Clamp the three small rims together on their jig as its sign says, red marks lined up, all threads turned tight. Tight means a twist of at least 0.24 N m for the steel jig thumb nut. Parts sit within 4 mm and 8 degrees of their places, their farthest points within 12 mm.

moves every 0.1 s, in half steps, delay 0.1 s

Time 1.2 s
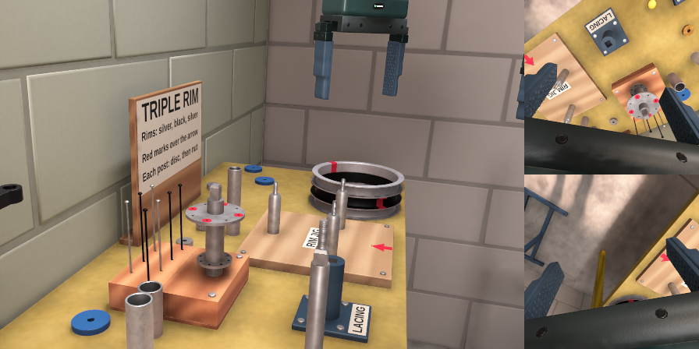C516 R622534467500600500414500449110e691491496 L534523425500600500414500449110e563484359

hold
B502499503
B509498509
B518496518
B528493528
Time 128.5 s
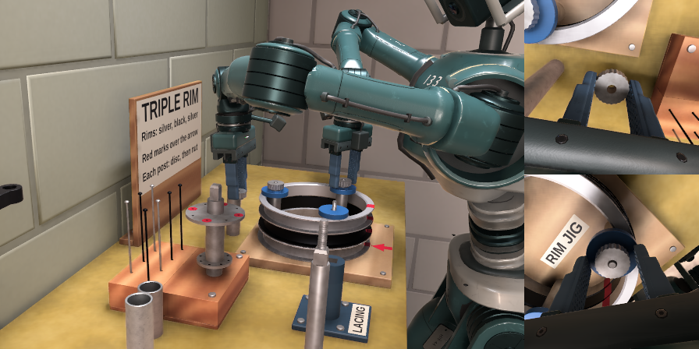C516 R549584517500600500567500575048e558504588 L492581492505600498466500406033e507517420

R500500500500394500500e498512504
R500500500500392500500
R500500500502392500500
R500502500500394502500
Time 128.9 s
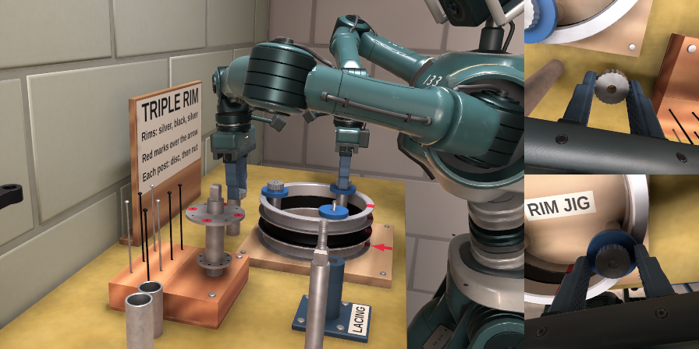C516 R549584517501600500496500600048e557507589 L492581492505600498466500406033e507517420

R500500500500394500500
R502500502500392500500e500510502
R500500500500392500500
R500500500500392500500
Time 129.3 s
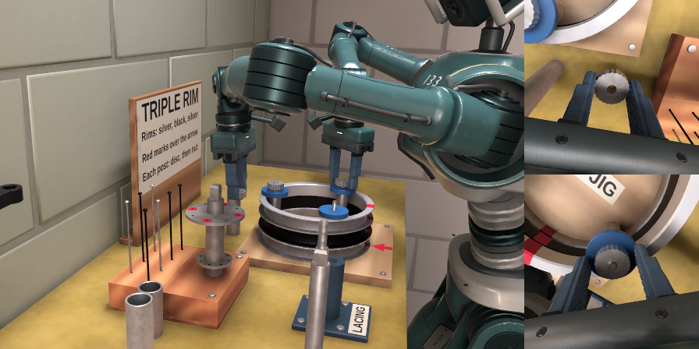C516 R549584517500600500427500568048e557510590 L492581492505600498466500406033e507517420

R500500500500392500500
R500500500500394500500
R500500500502394500500e496508498
R500500500500392500500
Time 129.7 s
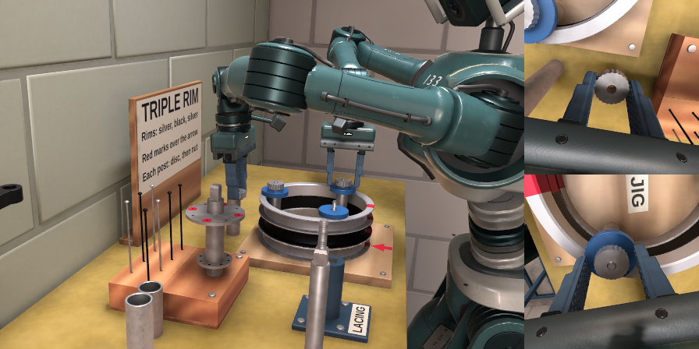C516 R549584517500600500400500497048e556514591 L492581492505600498466500406033e507517420

R500500500500392500500
R500500500500392500500e498510500
R500500500502392500500
R500500500500394500500
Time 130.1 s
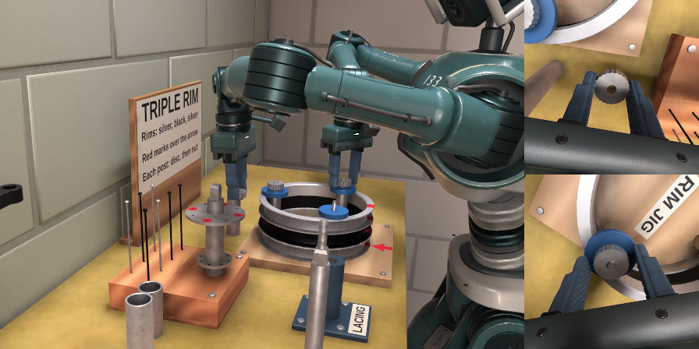C516 R549584517500600500425500434048e556515591 L492581492505600498466500406033e507517420

R500500500500394500500
R500500502500392500500e500508500
R500500500502392500500
R500500500502394500500
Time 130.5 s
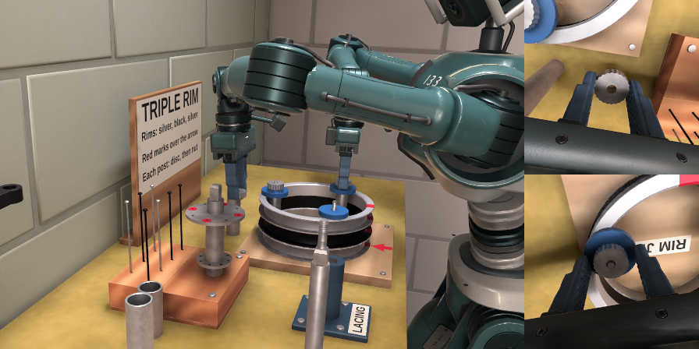C516 R549584517500600500504500400048e555518592 L492581492505600498466500406033e507517420

R500500500500402500500
R500500500500414498500e500504502
R500502500500444500500
R500500500500476500500
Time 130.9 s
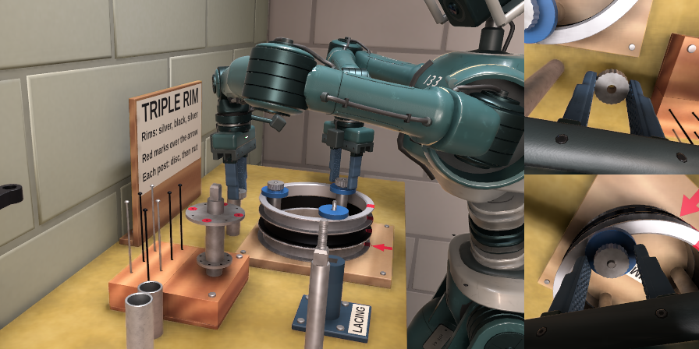C516 R549584517500600500565500424048e555520592 L492581492505600498466500406033e507517420

hold
hold
R500500500500502500460
R500500500500502500460
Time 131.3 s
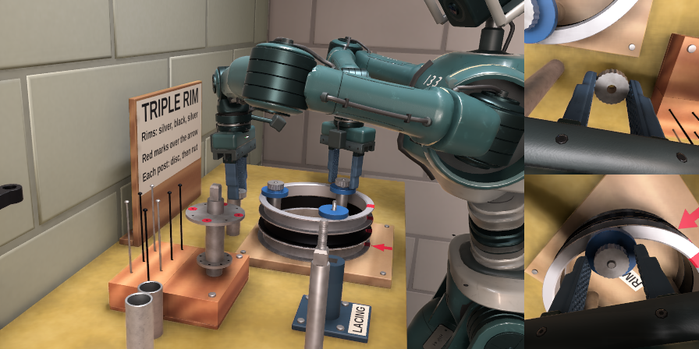C516 R549584517500600500569500427048e555520592 L492581492505600498466500406033e507517420

R500500500500500500460
R500500500500500500464
R500500500500502500500
R500500500500526500500
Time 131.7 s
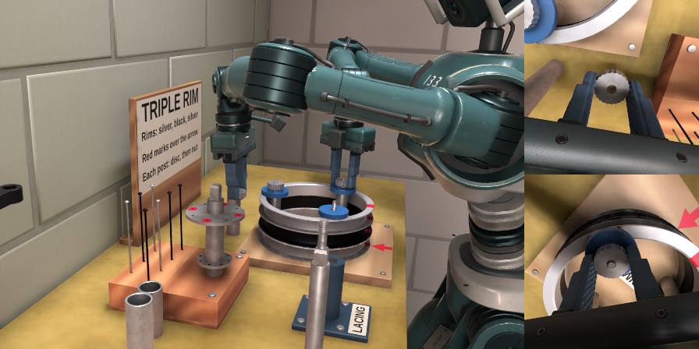C516 R549584517500600500568500427033e555520592 L492581492505600498466500406033e507517420

R500500500500556500500
R500500500500582500500
R500500500500596500500e500488496
R500500500500602500500
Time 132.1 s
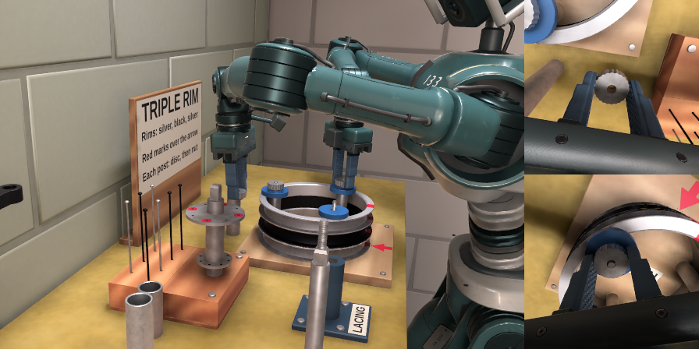C516 R549584517500600500538500408033e555519592 L492581492505600498466500406033e507517420

R500500500500602500500
R500500498500604500500
R500500498500604500500e500486496
R500502498500604500500
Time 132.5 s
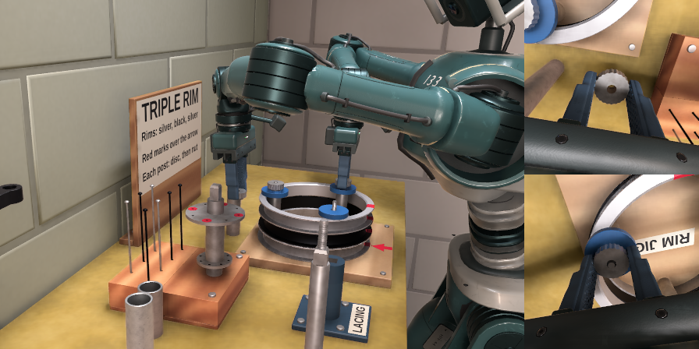C516 R549584517500600500457500410033e556517591 L492581492505600498466500406033e507517420

R500502498500604500500
R498500498500586502500
R498500500500558502500
R498500500498544500500e504490500
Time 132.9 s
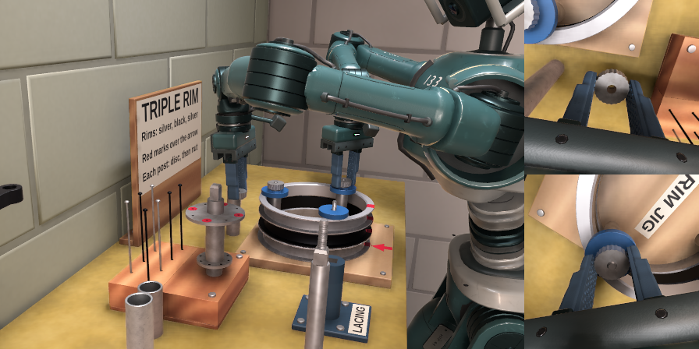C516 R549584517500600500415500448034e556515591 L492581492505600498466500406033e507517420

R498500500498540500500
R498500500500540500500
R498500500500538500500
R498500500500536500500
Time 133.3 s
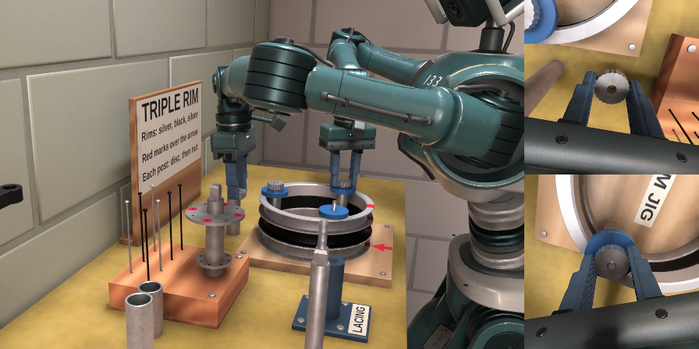C516 R549584517501600500402501478034e556514591 L492581492505600498466500406033e507517420

R498500500500536502500
R500500500500536502500
R500500500500538500500
R500500500500540500500
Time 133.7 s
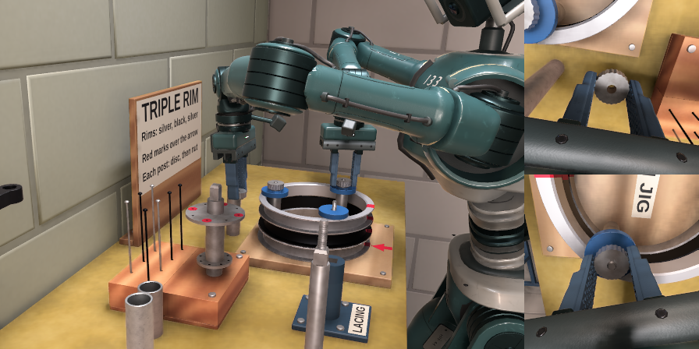C516 R549584517500600500400500497033e556513591 L492581492505600498466500406033e507517420

R500500500500540500500
R500500500500540500500
R500500500500538500500
R500500500500538500500e502488498
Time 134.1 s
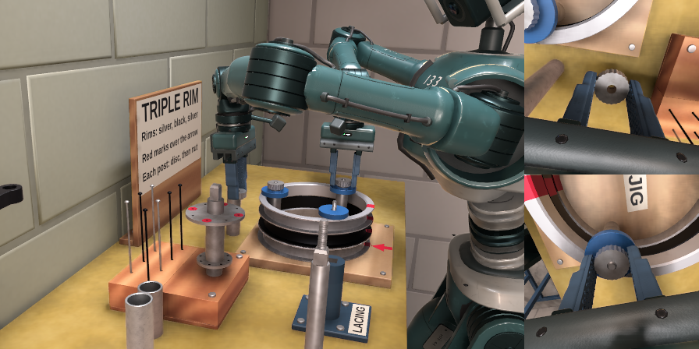C516 R549584517500600500404500527034e556513591 L492581492505600498466500406033e507517420

R500500500500536500500
R500500500500536500500
R500500500500540500500
R500500500500562500500
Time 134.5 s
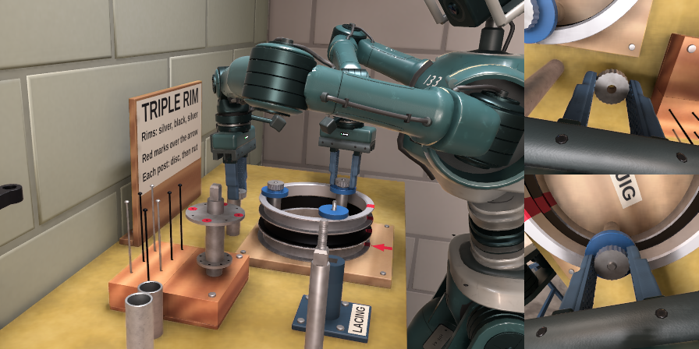C516 R549584517500600500413500549033e556511590 L492581492505600498466500406033e507517420

R500500500500588500500
R500500500500582500500
R502500500500556500500
R502500500500542500500e502488498
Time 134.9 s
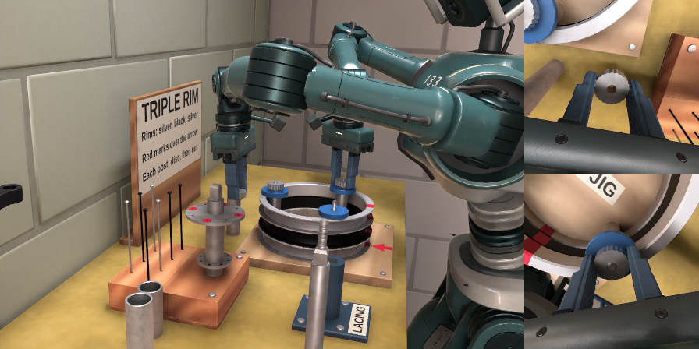C516 R549584517500600500447500585033e557510590 L492581492505600498466500406033e507517420

R500500500500542500500
R500500498500540500500
R500500498500540500500
R502500498500560500500
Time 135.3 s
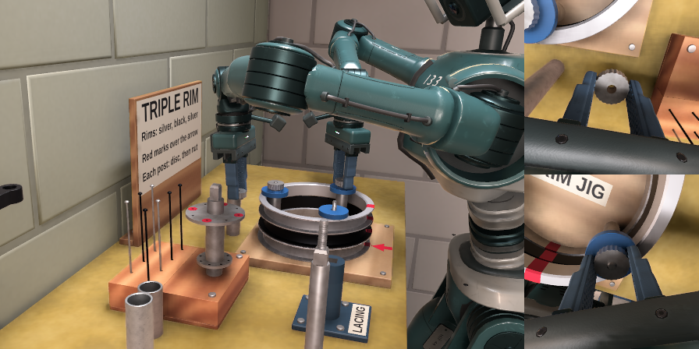C516 R549584517500600500472500596034e557508589 L492581492505600498466500406033e507517420

R502500498500586502500
R502500498500592502500e503484494
R500500498498588500500
R500500498498562500500
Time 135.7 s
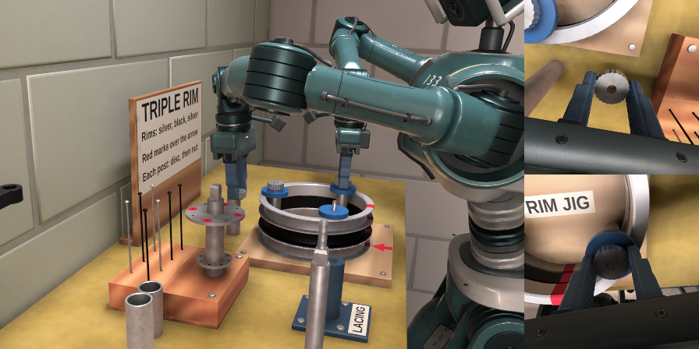C516 R549584517500600500527500596034e557506589 L492581492505600498466500406033e507517420

R498500498500534500500
R498500498500518500500
R498500498500516500500
R498500498500518500500
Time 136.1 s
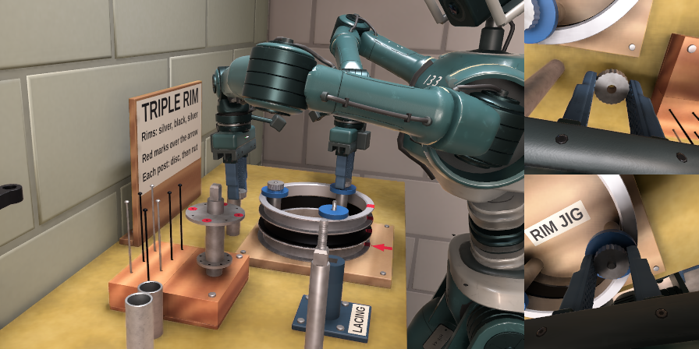C516 R549584517500600500547500588033e557505588 L492581492505600498466500406033e507517420

R498500498498518500500
R498500498498518500500
R498500498500516500500
R498500498500516502500
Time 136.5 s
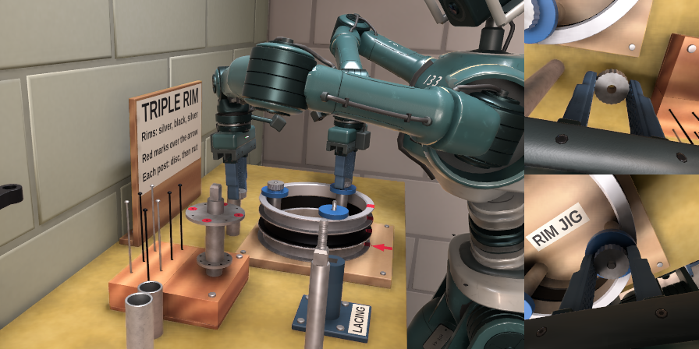C516 R549584517500600500554500584033e558505588 L492581492505600498466500406033e507517420

R498500498500516502500
R498500498500516500500
R498500498500514500500
R498500498500510500500
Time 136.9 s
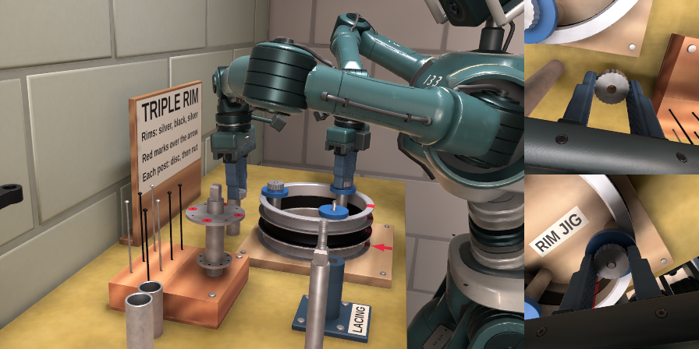C516 R549584517500600500562500579034e557505588 L492581492505600498466500406033e507517420

hold
hold
R498500500498504500515
hold
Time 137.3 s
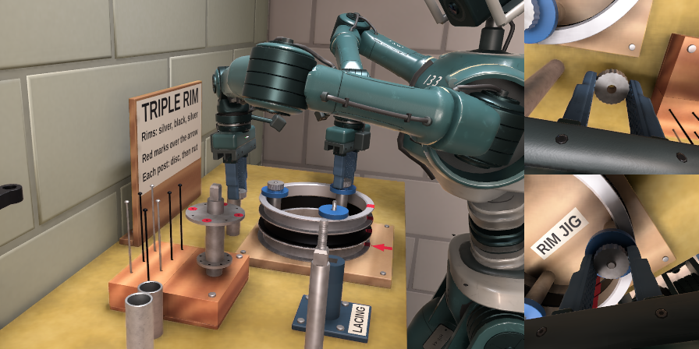C516 R549584517500600501564499577034e557505588 L492581492505600498466500406033e507517420

R498498500
hold
hold
hold
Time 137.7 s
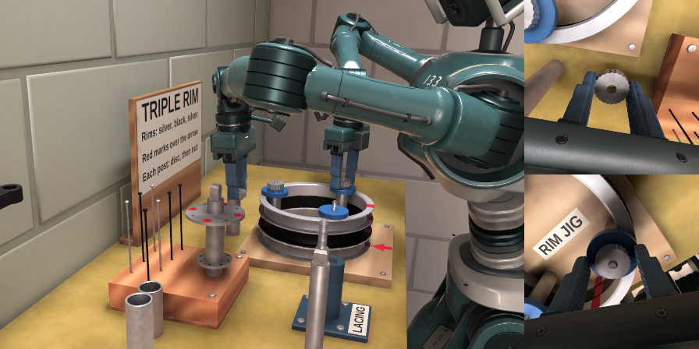C516 R549584517500600500565500576049e558505588 L492581492505600498466500406033e507517420

R500488500e506484497
R500460502e518474502
R495438511
R479434536
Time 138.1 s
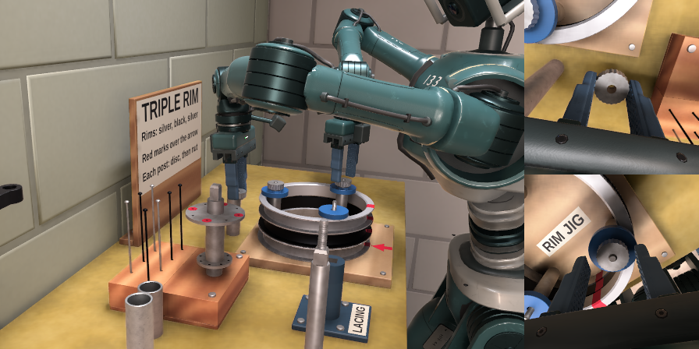C516 R549576518500600500565500576049e561501590 L492581492505600498466500406033e507517420

R466452562 L512496498500496500500
R456490581 L539486493500486500500
R451522589 L570478487500478502500
R449538588 L593476481500478502500
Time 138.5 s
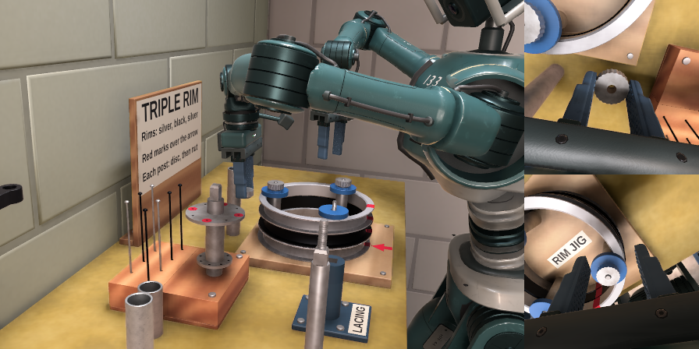C516 R541572531500600499565500576049e570503598 L498580491505600499473500404033e507516418

R451542583 L605480479500482500500
R457540571 L610482475498484498500e513474475
R467530554 L606486475498486498500e512472483
R484514528 L594488477498488500500
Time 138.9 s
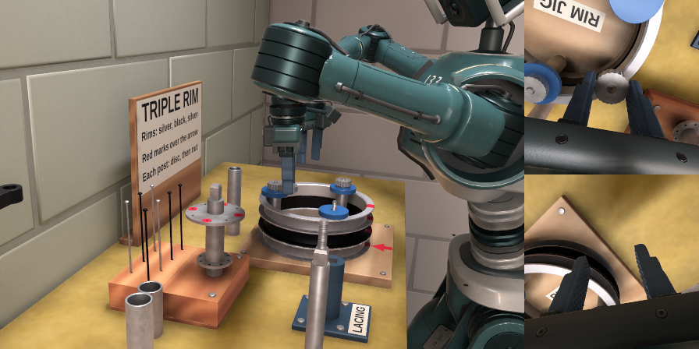C516 R531580548500600499565500576049e577512607 L522575486505600500487500401033e511510411

R497504508 L571492483500492500500
L537496491
hold
R498500500
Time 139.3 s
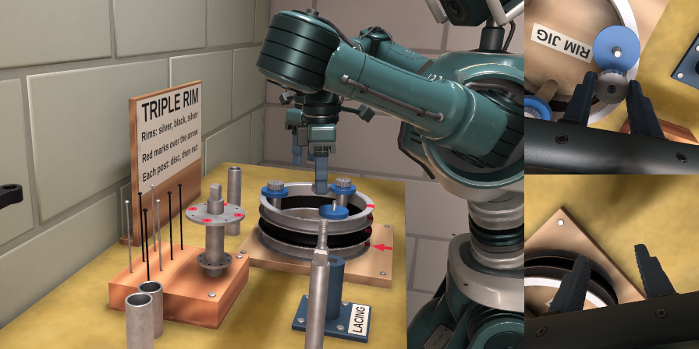C516 R530581549500600499565500576049e577513607 L532574483505600500491500400033e511508410

hold
L506500499
L525502497
L537508497
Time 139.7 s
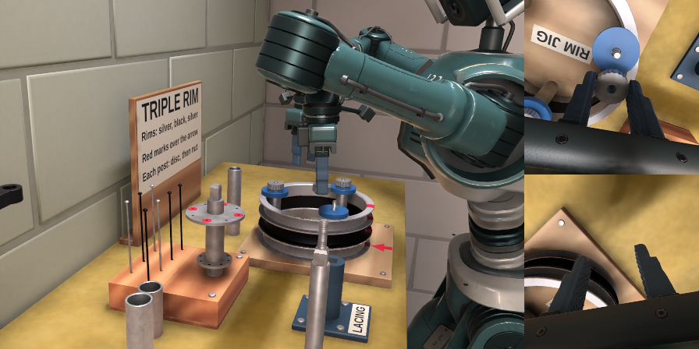C516 R530581549500600500565500576049e577512607 L533575483505600500490500400033e511508410

L531512498
L518514498
L508508499
hold
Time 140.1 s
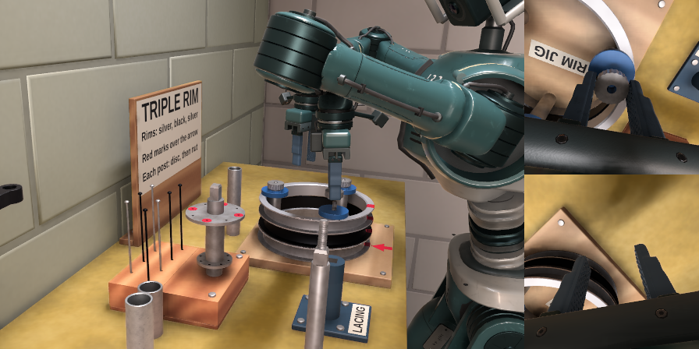C516 R530581549500600500565500576049e577512607 L539577482505600500490500400033e511508412

hold
L500502500
L502504500
L504508500498500500500
L502508500
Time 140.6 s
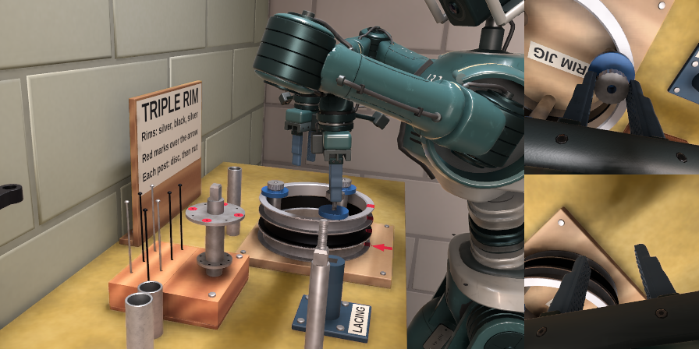C516 R530581549500600500565500576049e577512607 L539578482505600500490500400033e511509412

L500510500
L500510500
L500510500
L500510500
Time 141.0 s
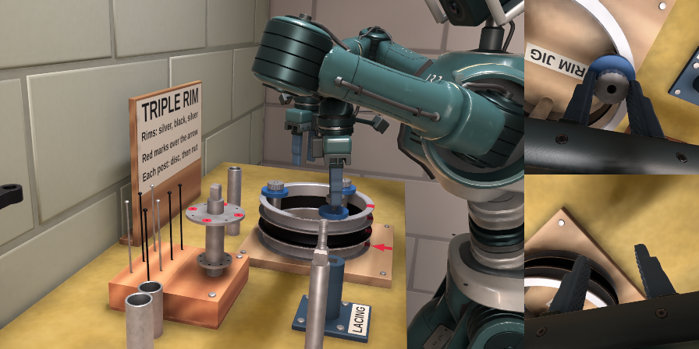C516 R530581549500600500565500576049e577512607 L539580482505600499490500400033e510510413

L500510500
L500510500
L502508500
hold
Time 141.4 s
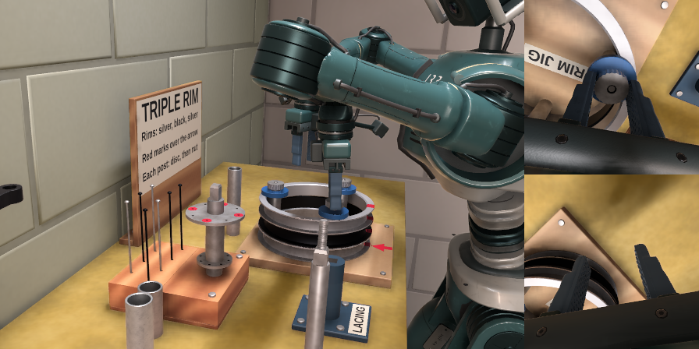C516 R530581549500600500565500576049e577512607 L539582482505600500490500400033e510511413

hold
L502504500500530500500e499498506
L500504500502564502500
L500504500504588502500
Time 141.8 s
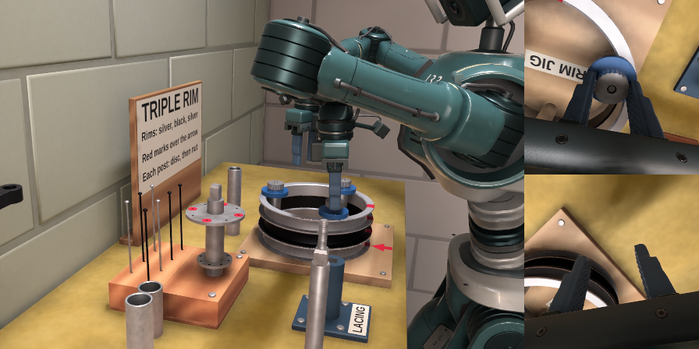C516 R530581549500600500565500576049e577513607 L539582482504600499469500405033e510511414

L500502500504598500500e496512503
L500502500504604500500
L498500500506604501500e500508500
L498500502506594499500
